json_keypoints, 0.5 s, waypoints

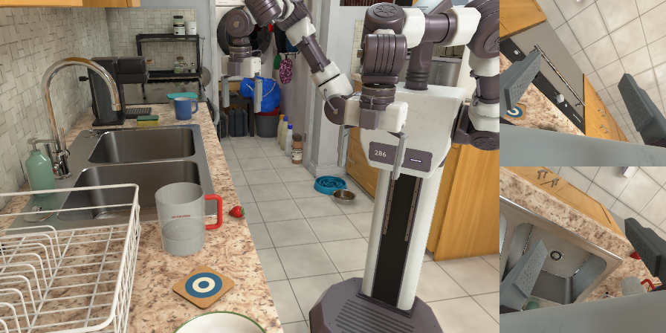R 363 -418 223, 0 0 -100, 0 100 0, 104. L 514 16 184, 0 0 -100, 0 100 0, 104. Camera 1246 215 491, -76 -52 -39, -56 83 0
{"right": {"points": [363.2, -418.8, 342.7, 363.3, -480.4, 222.5, 363.2, -356.4, 222.9]}, "left": {"points": [514.2, 15.6, 304.1, 514.1, 77.8, 184.2, 514.1, -46.2, 184.0]}}

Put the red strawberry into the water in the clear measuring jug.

{"right": {"points": [363.2, -418.7, 328.7, 363.3, -480.4, 208.5, 363.3, -356.4, 208.8]}, "left": {"points": [514.1, 15.6, 290.1, 514.1, 77.8, 170.2, 514.0, -46.2, 170.1]}}
